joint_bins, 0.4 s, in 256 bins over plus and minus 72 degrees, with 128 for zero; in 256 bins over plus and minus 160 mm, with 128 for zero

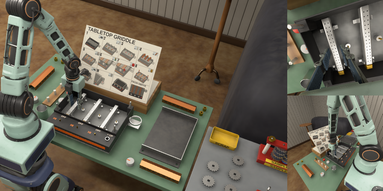R joints -11 25 -23 137 25 23 -31, 347 -57 63, -1 0 -100, -5 -100 0, 34. Torso joints 407. Base. Camera -604 -692 1241, 69 20 -70, 35 -93 8

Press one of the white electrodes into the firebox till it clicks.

120 120 120 128 120 136 136 63 128 128 128 128
